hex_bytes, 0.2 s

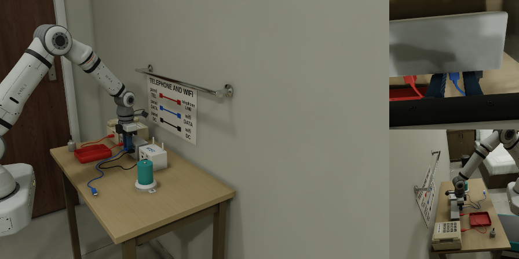R -291 551 1312, -1 100 0, 59 0 -81, 24. Base. Camera 598, 0 33 94, 100 -1 0

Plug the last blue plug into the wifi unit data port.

7F27FB6EB801801872BED800800800
